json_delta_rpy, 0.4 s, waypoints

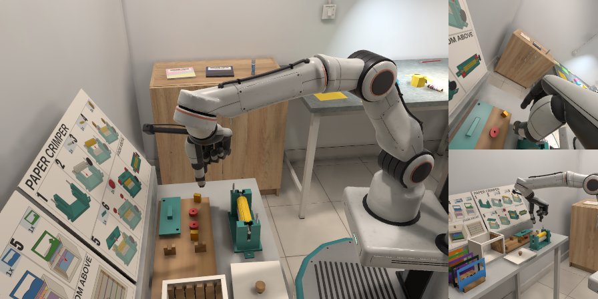R 643 127 124, -1 -1 -100, 1 -100 1, 20, tips 21 37 177, 21 96 178, 9 62 105, -14 57 94, -30 56 85. Base. Camera 511 891 678, 8 -85 -53, -100 -9 -1

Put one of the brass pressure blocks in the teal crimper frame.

{"arm": {"position": {"x": 21.2, "y": -15.7, "z": -44.2}, "rotation": {"roll": 0.6, "pitch": -0.5, "yaw": -17.6}, "thumb": {"thumb_x": 0.2, "thumb_y": 0.2, "thumb_z": 0.0}, "index": {"index_x": 0.2, "index_y": -1.1, "index_z": -0.1}, "middle": {"middle_x": -0.2, "middle_y": -0.4, "middle_z": 0.0}, "ring": {"ring_x": -0.4, "ring_y": 0.0, "ring_z": -0.2}, "little": {"little_x": 0.4, "little_y": 0.0, "little_z": -0.4}}, "base": {"forward": 0.2, "left": 0.0, "turn_left": 0.0}}
